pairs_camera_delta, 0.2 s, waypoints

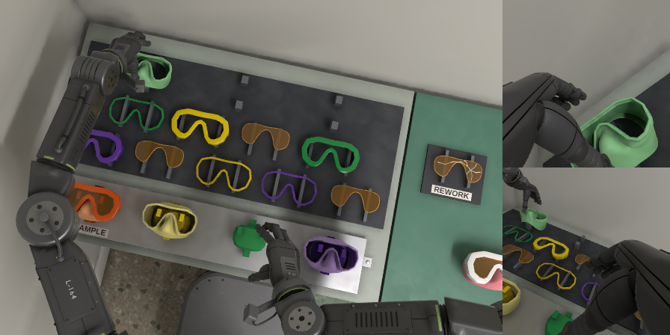R 11 161 877, -46 5 89, 18 -97 15, 81, tips 12 -9 104, 18 87 105, 3 88 106, -10 88 102, -23 85 88. L -257 -247 1090, 8 13 99, -21 97 -12, 81, tips 13 11 103, 17 -88 105, 4 -90 105, -10 -90 102, -23 -88 86. Base. Camera 1146, 1 -14 -99

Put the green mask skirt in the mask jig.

R: position x=+0 y=+0 z=+0 thumb thumb_x=+0 thumb_y=+0 thumb_z=+0 index index_x=+0 index_y=-1 index_z=+0 middle middle_x=+0 middle_y=+0 middle_z=+0 ring ring_x=+0 ring_y=+0 ring_z=+0 little little_x=+0 little_y=+2 little_z=-1 | L: position x=+0 y=+4 z=+23 rotation rx=-0.1 ry=+0.0 rz=+0.2 thumb thumb_x=+0 thumb_y=+0 thumb_z=+0 index index_x=+0 index_y=-1 index_z=+0 middle middle_x=+0 middle_y=+0 middle_z=+0 ring ring_x=+0 ring_y=+0 ring_z=+0 little little_x=+0 little_y=+0 little_z=+1 | base forward=+0 left=+0 turn_left=+0.0
